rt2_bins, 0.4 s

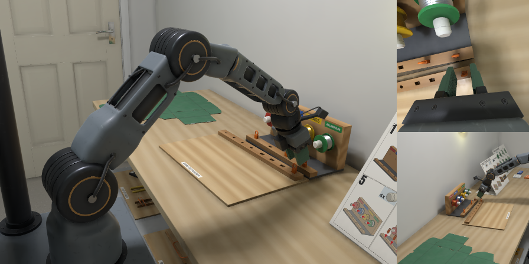R 663 91 874, 44 0 -90, 0 -100 0, 30. Base. Camera -4 -639 1314, 40 84 -37, 90 -43 2

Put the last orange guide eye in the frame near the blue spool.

0 127 128 111 127 129 128 174 128 128 128
